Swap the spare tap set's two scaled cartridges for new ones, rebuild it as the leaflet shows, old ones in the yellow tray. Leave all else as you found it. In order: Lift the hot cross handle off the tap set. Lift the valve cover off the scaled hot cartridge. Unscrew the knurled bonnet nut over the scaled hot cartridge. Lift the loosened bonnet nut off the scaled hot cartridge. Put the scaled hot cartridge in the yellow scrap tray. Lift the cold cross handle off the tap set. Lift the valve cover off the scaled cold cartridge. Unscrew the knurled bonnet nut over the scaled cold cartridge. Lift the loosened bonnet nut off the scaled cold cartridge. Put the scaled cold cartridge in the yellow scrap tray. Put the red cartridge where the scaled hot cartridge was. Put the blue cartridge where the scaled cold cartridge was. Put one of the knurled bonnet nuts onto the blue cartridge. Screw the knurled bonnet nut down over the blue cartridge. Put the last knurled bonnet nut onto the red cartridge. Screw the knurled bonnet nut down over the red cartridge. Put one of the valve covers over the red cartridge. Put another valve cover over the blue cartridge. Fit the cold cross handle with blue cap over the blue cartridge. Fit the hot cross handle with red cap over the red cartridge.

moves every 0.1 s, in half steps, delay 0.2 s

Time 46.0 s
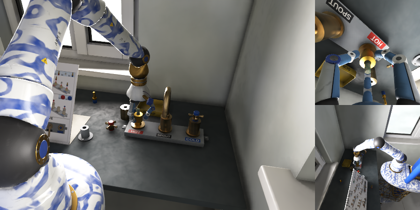C531 R487624430500600500402500518046t500469646i527515646m474515647e444512381

R500500500498608499500i499500500
R501500498498608499500e470522511
R500500500501606498500
R499500502500606500500e472522510
R500500500500606500500
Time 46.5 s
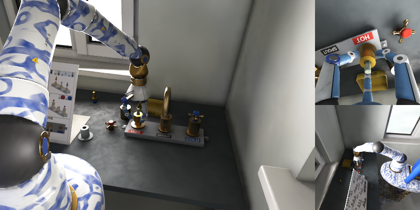C531 R487624430500600500465500594046t500469646i527516647m473516647e436518384

R501500498500606500500e474524509
R501500498500608500500
R500500500501608498500
R500500500501606498500e478524507
R498500499500606500500
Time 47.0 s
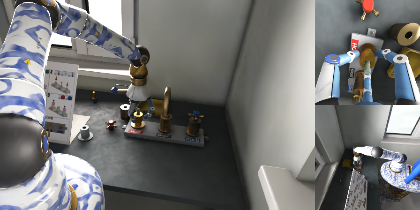C531 R487624430500600500569500572046t500469646i527516647m473516647e429524386

R500500500500608500500
R502500501500606500500e485526508
R500500500500606500500
R500500500501606498500e482524505
R501500498501606498500
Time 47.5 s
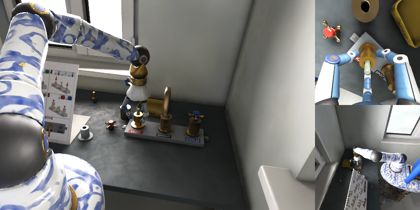C531 R487624430500600500599500488046t500469646i527516647m473516647e424531388

R500500500500606500500t500502500i498499500m503498500e488524505
R500500500500608500500t500504500i496498500m504497500
R498500499500608500500i496498500m504497500
R500500500500606500500t500504500i496498500m505497500e487522502
R500500500500598500500t500504500i496498500m505497500
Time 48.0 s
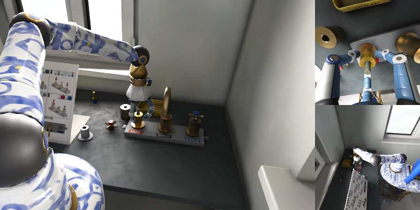C531 R487624430500600500541501409039t500473646i524514647m477513647e421537389

R500500500500560500500t500504500i496498500m505497500
R501500498500522500500t500504500i500499500m500500499
Rt500503499i495497498m506496497
Rt500511495i485492493m516490492
R500500500500492500500t500518491i475487486m525485485
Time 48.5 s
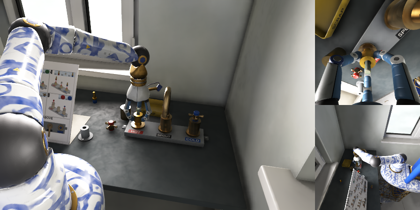C531 R487624430500600500495500400032t500476646i522512647m480512647e420539390

R500498500500454500500t500520490i473486484m527484483e501494498
R500498500500412500500
R500498500500394500500i475485485e508482497
R500498500500392500500
R500496500500392500500e511478496
